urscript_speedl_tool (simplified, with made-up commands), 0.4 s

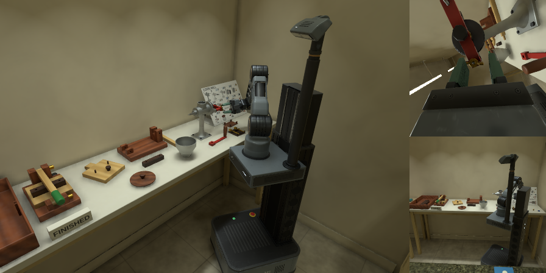R 146 562 1570, -96 14 -26, 19 96 -18, 42. Base. Camera 745, 1 44 90, 100 -2 0

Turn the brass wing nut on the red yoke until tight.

speedl(in_tool([0.054, 0.021, 0.040, 0.00, 0.00, 0.00]), a=5)
rq_move(141)
set_base([0.000, 0.000, 0.000])
